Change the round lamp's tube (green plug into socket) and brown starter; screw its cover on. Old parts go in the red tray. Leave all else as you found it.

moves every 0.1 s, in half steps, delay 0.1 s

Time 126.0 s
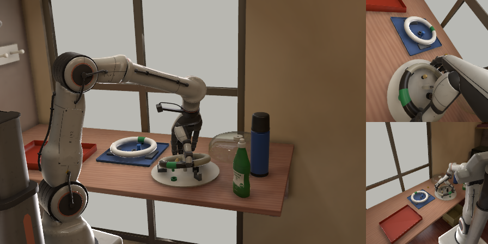C518 R496651603508595471479530593136t522465664i530669664m506670665r483665663l461656640e424553530

R498482506482500486500t494509502i499478507
R498484504486500488500
R497484503486500488500t496509503i499477508m500484504r500492503
R497484503486500488500
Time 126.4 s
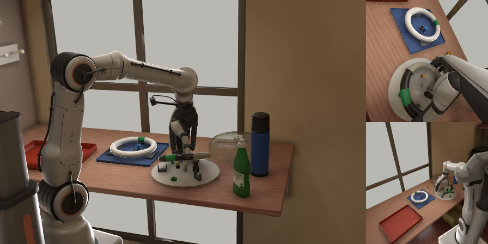C518 R496648604516590459482543588136t521465664i531669663m506671665r483665664l461656640e424553532

R497488501489500489500
R498492499
R500490496510500502500t497508503i498476509
R501486492524498510500
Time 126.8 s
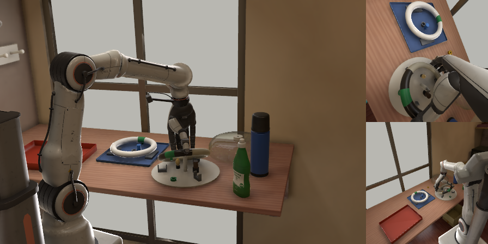C518 R496646604519588457483546587136t522465664i531669663m506670665r483664664l461656640e423553532

R502482490531500513500
R503482493533500514500
R503484493535500515500t496509503i499475509m501484504r502495502
R504488491533500514500
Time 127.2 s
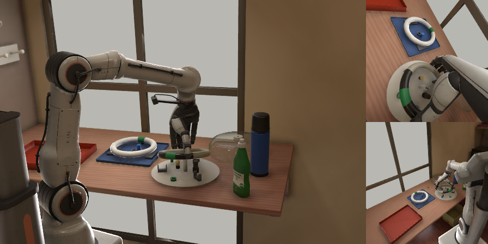C518 R496644604509597479479522595136t524465664i531668664m506669665r483663664l461656640e421552527

R505490489531500515500
R504490491529500514500
R502490494520500510500
hold
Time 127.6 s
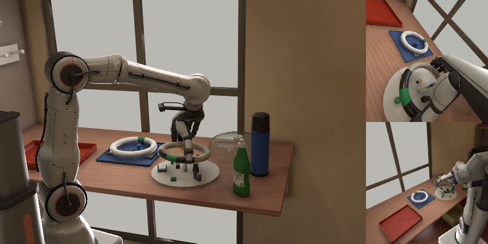C518 R497642603500600500477500597136t524465664i531668664m506669666r483663665l461656640e421552525

R498498499
hold
Rt494510503r501496501
hold
hold
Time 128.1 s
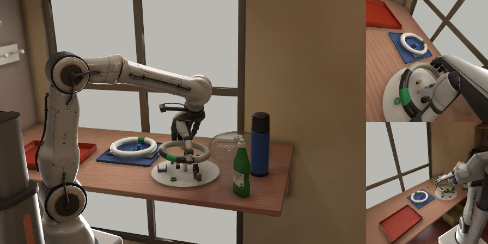C518 R496642603500600499477500597136t524465664i531668664m506669666r483663664l461656640e421552525

R501500498
hold
hold
R498496499
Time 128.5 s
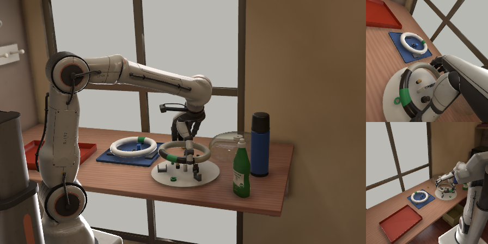C518 R497642603500600499477501597136t524465664i531668664m506669666r483663664l461656640e422552525

hold
R498476499t495508502i498479507m501486504r502496502
R500436500t495506501i498481507m500487504
R488412504500496500500t495505500i498482506m500488503
R459422511500490500500t495504500i498483506
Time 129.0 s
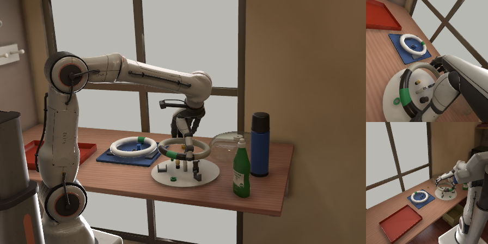C518 R496634603500600500477500597136t524465664i531668664m506670666r483664664l461656640e419552524

R429450520500484500500i498484506m500488503
R409476525500478500500t497503500i498483506m500489503
R402492529500476500500
R400498528500474500500t498502500i498484506
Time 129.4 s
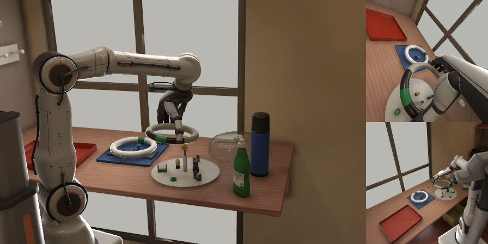C518 R480625608501600499464501593136t521465663i531668664m506670666r483664664l461656640e411551520

R400498528502474501500t499502500
R400498528502476501500t500502500
R399498530502476501500
R400498528502474501500m500490502r501496501
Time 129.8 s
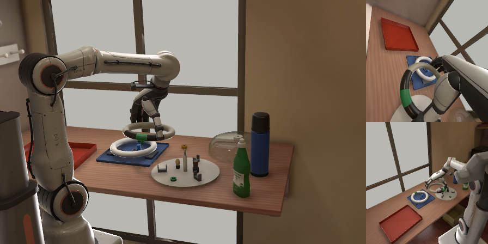C518 R458625614502600499447502585136t520464663i531668664m506669666r483663665l461656640e407551516

R400498528501474503500
R400498528501476503500
R399498530502476501500
R399498530502476501500
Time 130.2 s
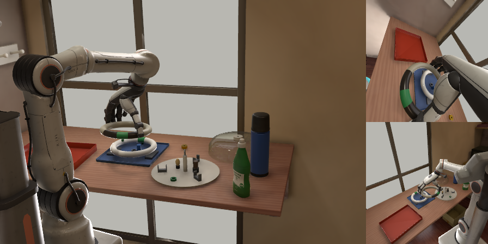C518 R437625621503600500432502573136t520464663i531668664m506669666r483663664l461656640e406551513

R399498530501474503500
R399498530503474503500t502503500i497486505r501496502
R402498529504476502500
R399498530504476502500
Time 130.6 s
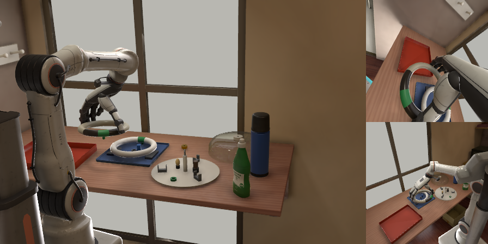C518 R415625627504600500419503559136t520464663i530668664m506669666r483663664l461656640e408551515

R399498530501476503500
R399498530501474503500
R399498530503474503500
R401498530503476503500
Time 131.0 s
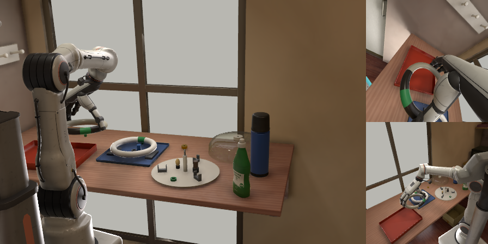C518 R393625634505600501410504543136t520464663i530668664m506669666r483663665l461656640e410551523

R402500529502476501500
R402504529502474501500
R417524524503478503500
R448560515503488503500
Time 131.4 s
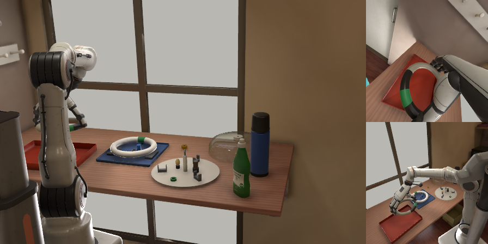C518 R371626640505600502403505525136t520464663i530668664m506669666r483663665l461656640e408553534

R476588505
R494600500501498503500
R501590498
R503572499
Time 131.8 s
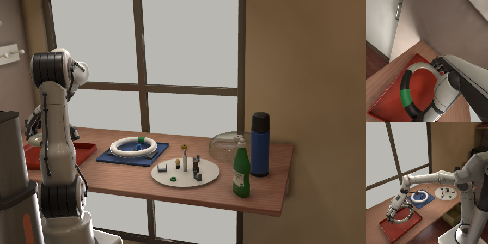C518 R366645642505600502402504521136t520464663i530668664m506669666r483663665l461656640e407554540

R503550499
R503534497
R502520496
R501506498
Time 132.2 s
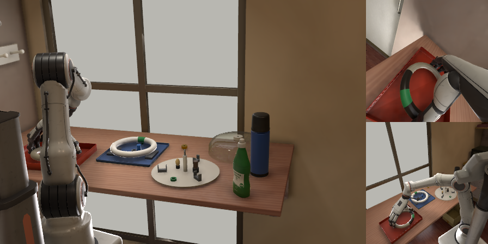C518 R366656642504600502402503521136t520464663i530668664m506669666r483663665l461656640e407554542

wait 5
R503496499
hold
hold
hold
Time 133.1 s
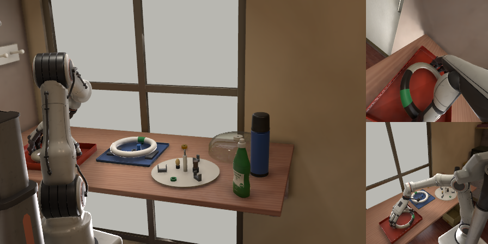C518 R366656642504600503402503521136t520464663i530668664m506669666r483663665l461656640e407555542

R501498498
R501504498
R502508496
R502508496
R501508498
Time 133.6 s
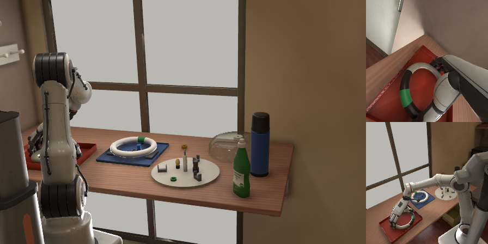C518 R366658642504600503402503521136t520464663i530668664m506669665r483664664l461656640e407555542

R501496498
hold
hold
hold
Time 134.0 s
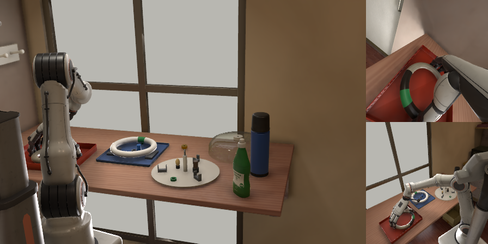C518 R366658642504600503402503521136t520464663i530668664m506669665r483664664l461656640e407555542

hold
hold
R501498498t502501501i499490504m500493502r501496501l499503498
Rt501500501i499497502m500498501r500499500l500501499
Rt499500500i500501500m500501500r500501500
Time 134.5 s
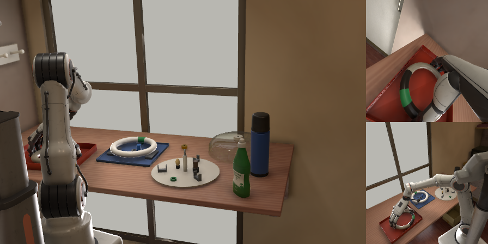C518 R366658642504600503402503521136t524463663i530668664m506669665r483663664l461657639e407555542

Rt497499499i500501499m500502499r500502499
Rt498498498i500502497m500502497r500502498l500502499
Rt499496498i500502497m500502497r500503498l500503498
Rt500495496i500506494m500506494r500507494l500505496
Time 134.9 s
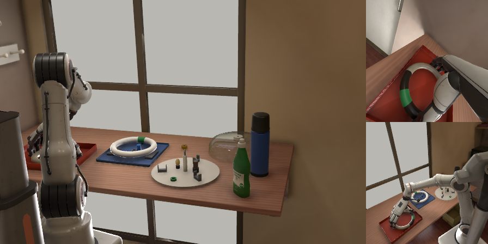C518 R366658642504600503402503521136t519461662i530671662m506672663r483666662l461659638e407555542

Rt501493491i500508492m500508492r500509491l500509492
Rt501495493l499509492
Rm500502497r500508492l498509491
Rm500500499l498507492
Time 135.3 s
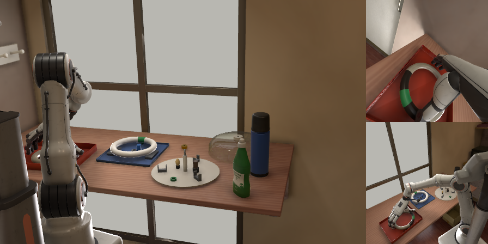C518 R366658642504600503402503521136t521454653i530678654m506679655r483676653l459669629e407555543

Rl498506493
hold
hold
R503454499t500499499i499501499m500501499r500501499l499504495
R504410500
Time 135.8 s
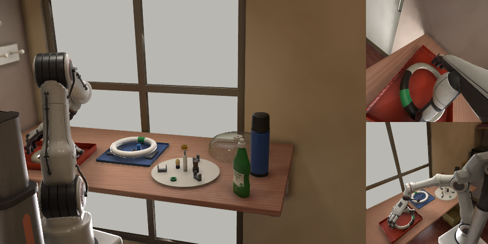C518 R366657642504600502402503521136t521454653i530679654m506679655r482679650l458672625e407554541

R512396503506500500500
R523418503511500500500
R535446504521500502500
R542476504530500501500
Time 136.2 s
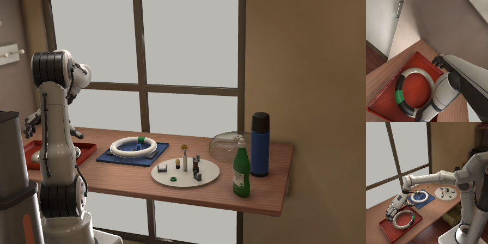C518 R370638643503600509402501521136t521453653i529680653m506680654r482680649l458673624e408552532

R548494505536498502500
R554500505539498501500
R562504508537498500500
R569506511537498500500
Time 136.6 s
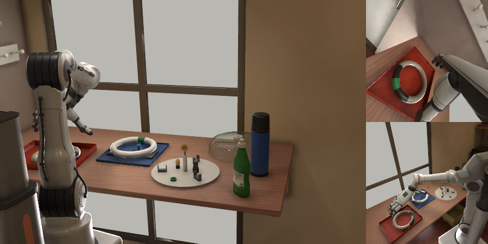C518 R380636646502594535402494520136t521453653i529680653m506680654r482680649l458673624e409551520

R578506515537498500500
R590504518533496499500
R599504523523496497500
R601504529512498498500
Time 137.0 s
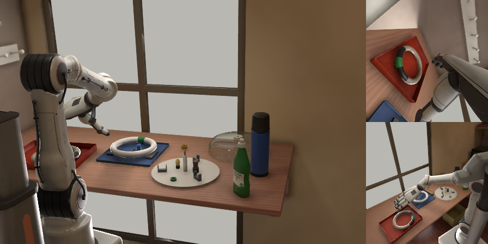C518 R398637651500581558402489515136t521453653i529680653m506680654r482680649l458673624e409551519

R603502534494498498500
R603500534480496496500
R594498535469496496500
R582498532463498495500
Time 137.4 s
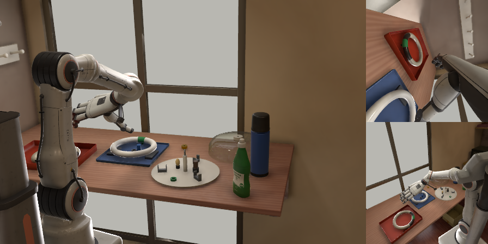C518 R420637657498585553401491512136t521453653i529680653m506680654r482680649l458673624e417553536

R572498530460500497500
R565498527460500497500
R559498524460500497500
R557498526460500497500
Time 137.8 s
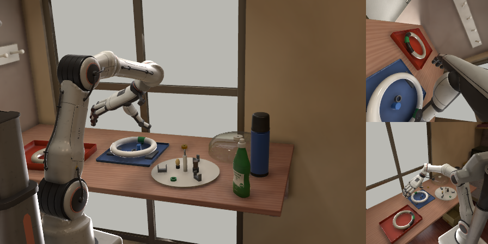C518 R435637662499596528401495512136t521453653i529680653m506680654r482680649l458673624e427561555

R553500524462500497500
R545500521464500498500
R530500512475500498500
R511500505
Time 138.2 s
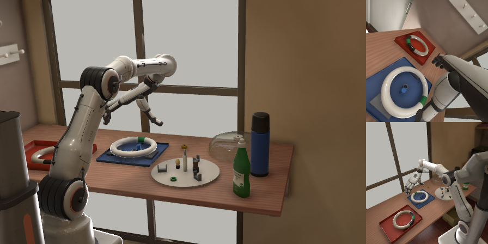C518 R446638665499600503401498512136t521453653i529680653m506680654r482680649l458673624e436575573

hold
hold
R493524471
R484548446
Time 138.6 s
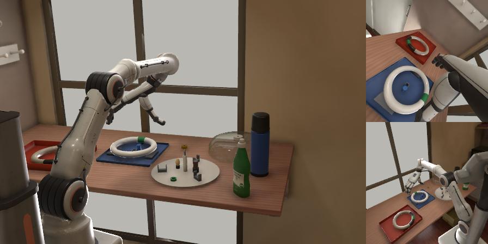C518 R446638665499600500401499512136t521453653i529680653m506680654r482680649l458673624e435574572

R484558446501502498500
R489558463
R495550481
R498538490
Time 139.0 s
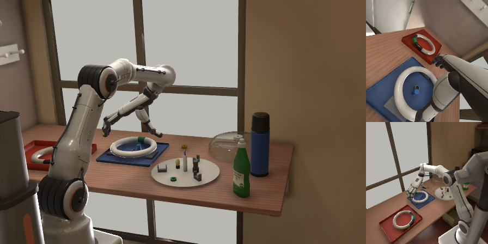C518 R444651656501600500401500513136t521453653i529680653m506680654r482680649l458673624e432568565

R499526493
R500518496
R499508497
hold
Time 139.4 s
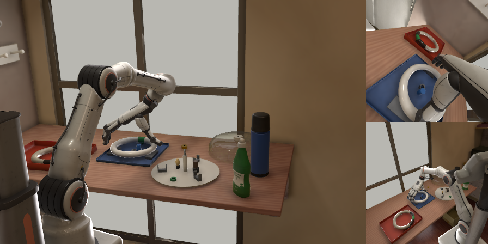C518 R443657655500600500401500513136t521453653i529680653m506680654r482680649l458673624e433569566

hold
hold
Rt500504505i500495505m500495505r500496505l502493507
Rt500504506
Ri501495505m500495505r500495505l501494506
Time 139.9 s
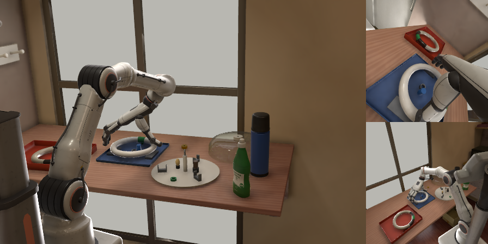C518 R443657655500600500401500513136t521455656i529677655m506677657r483679651l460667630e432569566

Rt500503504i501495505m500495505r500494505l500494505
Rt500505504i500495505m500495505r500494505l499494505
Rt500502501i500495504m500495504r500495505l500494505
Rt500498497i500494505m500494505r500495504l499494504
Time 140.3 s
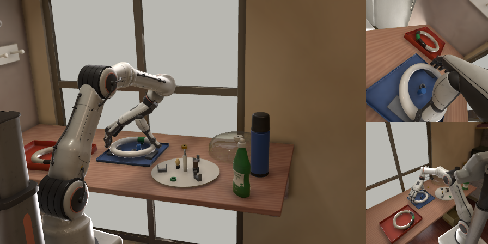C518 R443657655500600500401500513136t521460662i530671662m506671663r483671658l461656640e432569566

Rt500497496i500495504m500499500r500495504l500491506
Ri500495504m500501499r500494504l500491506
Rt500501500i500499500m500499500r500494504l500502499
Rt501507505i500496501m500496502l500512492
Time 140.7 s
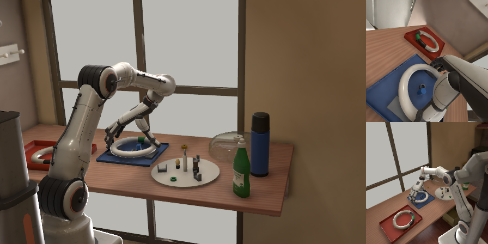C518 R443657655500600500401500513136t521457657i530666666m506670664r483665663l460646646e433569566

Rt501512508i500493503m500494503
Rt500507504i500495502m500497501
Rt499501500i500497502m500498501
Rt497498497i500495502
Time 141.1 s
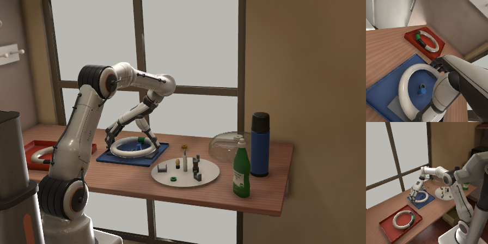C518 R443657655500600500401500513136t523463663i530667665m505669665r483664664l461657639e433569566

Rt500497497
hold
Rt506499499
Rt506502501i499496502m500497501r500499500l499500500
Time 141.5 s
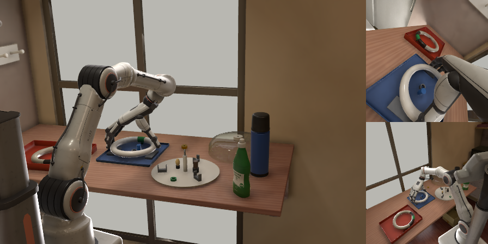C518 R443657655500600500401500513136t518458659i530664666m506667666r483662665l461657639e433569566

R503500499t503503503
R504502500t500503503m500499501
Rr500501500
Ri500496502m500498501
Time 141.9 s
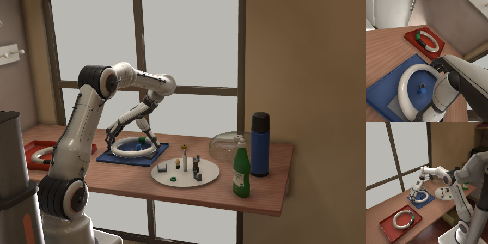C518 R444657655500600500401500513136t523460661i530665666m505667666r483662665l460656640e433569566

Rt498501500
hold
hold
R499498497500500500500
Ri500494503
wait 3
R501498498
hold
Rm501496502r500499500
Ri500496502m501497501l500501499
Ri500499500m500499500r500500501
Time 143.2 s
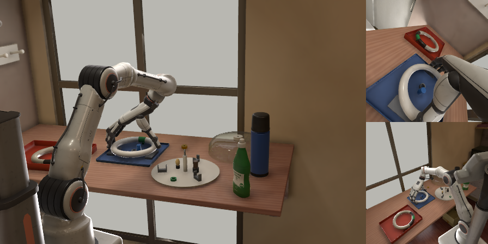C518 R444657655500600500401500513136t522461662i530666666m506667667r483663665l460655640e433569566

Rt500499499i500501499m500501499r500501500l500501499
Rt500498499i500501499m500501499r500502499l499503498
Rt500496498i500501499m500502498r500502498l499505496
Rt500495496i500502498m500502497r500503497l499506496
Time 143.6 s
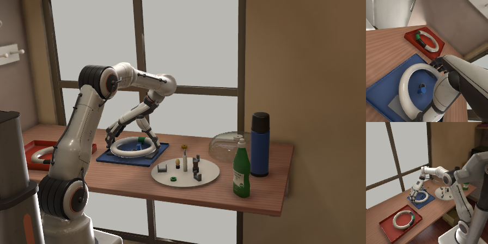C518 R444657655500600500401500513136t522460661i530668665m506670665r483665664l460655640e433569566

Rt500496494i500508493m500507493r500508493l500507494
Ri500508492r500507493l501506495
Rt502501497r500509492l499511490
Rt500502500
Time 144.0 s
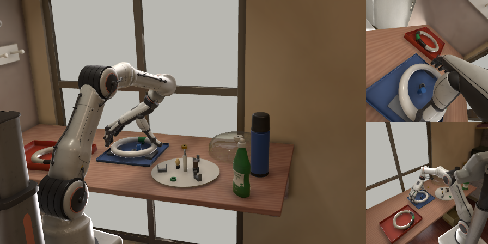C518 R444657655500600500401500513136t522456655i530676657m506676658r482673656l461660636e433569566

Rt500501500
R501502498499500502500l499506495
R503506499l499505495
R504504500501500503500i499499501l498506494
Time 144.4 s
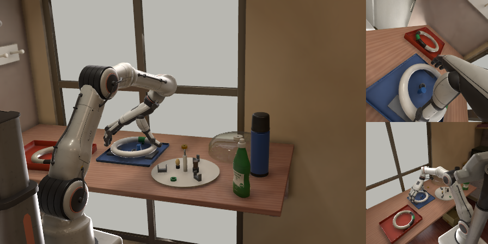C518 R444657655499600500401499513136t522457655i530676656m506677658r482677653l459669629e433569566

R503502499
hold
hold
Ri500499501m500499501r500499501l501499502
Ri500495505m500494505r500495505l502495506
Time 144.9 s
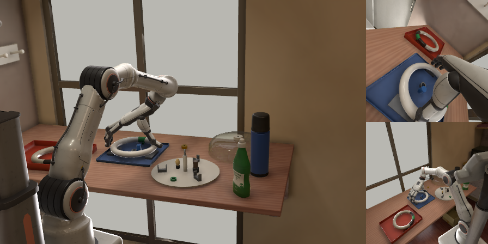C518 R444658655499600500401499513136t522457655i530675657m506677658r482677653l458672625e434569566

Ri500495505r500495505
Ri500494505m500494505r500494505l501498502
Ri500493505m500495504r500494505l500498502
Ri500494505m500499500r500494504l500498503
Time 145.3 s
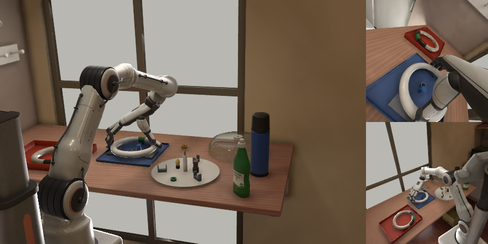C518 R444658655499600500401499513136t522457655i529670663m506671664r483671659l460667630e434569566

Rt500505503i500498501m500499500r500495504l500494506
hold
Rt500505506i500498500m500498501r500497502l501496504
Rt500504505i500497501
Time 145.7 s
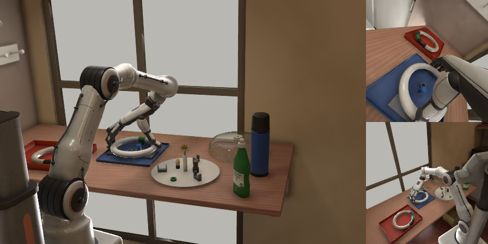C518 R444658655499600500401499513136t522458656i530669664m506670664r483665663l460661636e434569566

Rr500499500
hold
hold
Rt490500502i502496503m500496504r499496504
Rt490506505r499490504
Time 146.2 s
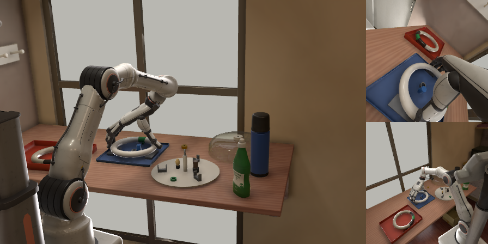C518 R444658655499600500401499513136t520457659i530668664m506670665r482665664l460660636e434569566

Rt493506505
Rt500506505i500498502
Rt502504503i500498502
Rt502502501i500496502r500491503
